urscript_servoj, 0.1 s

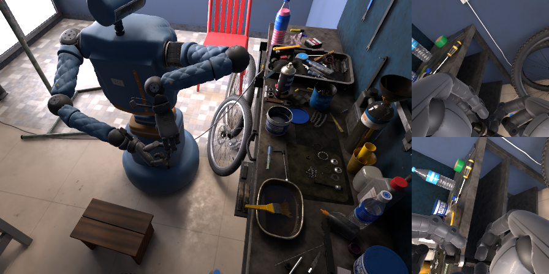R joints 83 -5 -92 71 -84 8 -92, 504 311 85, -42 90 4, 81 40 -44, 0, tips 18 36 108, 24 52 109, 6 45 63, -14 43 56. L joints 143 57 -123 130 72 -88 106, 506 303 128, -1 0 -100, -80 -60 1, 25, tips 17 -26 124, 25 -68 124, 6 -67 124, -13 -40 66. Torso joints 214. Camera 1057 563 876, -63 -13 -76, -20 98 0
servoj([1.4552, -0.0916, -1.5975, 1.2450, -1.4697, 0.1481, -1.6099]) # right
rq_move(255) # right
set_thumb([0.018, 0.036, 0.108]) # right
set_index([0.024, 0.052, 0.109]) # right
set_middle([0.006, 0.045, 0.063]) # right
set_ring([-0.014, 0.043, 0.056]) # right
servoj([2.4989, 0.9973, -2.1390, 2.2705, 1.2610, -1.5419, 1.8482]) # left
rq_move(189) # left
set_thumb([0.017, -0.026, 0.124]) # left
set_index([0.025, -0.068, 0.124]) # left
set_middle([0.006, -0.067, 0.124]) # left
set_ring([-0.013, -0.040, 0.066]) # left
set_torso([0.214])

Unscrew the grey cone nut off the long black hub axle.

servoj([1.4547, -0.0907, -1.5963, 1.2456, -1.4687, 0.1490, -1.6112]) # right
set_thumb([0.023, 0.051, 0.101]) # right
set_index([0.023, 0.033, 0.091]) # right
set_ring([-0.013, 0.043, 0.056]) # right
servoj([2.4977, 1.1806, -2.1165, 2.3054, 1.2086, -1.3196, 1.3614]) # left
set_ring([-0.013, -0.040, 0.067]) # left
